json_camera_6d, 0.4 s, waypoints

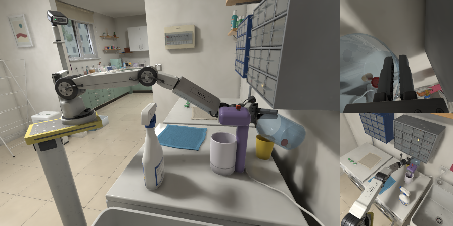R 369 5 617, 77 6 -64, -26 -88 -39, 7. Camera 424, -5 -94 -33
{"arm": {"position": [0.369, 0.005, 0.617], "rotation": [0.591, -0.466, 0.659, -0.256, -0.883, -0.394], "gripper": 0.007}}

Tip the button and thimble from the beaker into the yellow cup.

{"arm": {"position": [0.370, 0.003, 0.628], "rotation": [0.595, -0.358, 0.720, -0.276, -0.932, -0.236], "gripper": 0.000}}
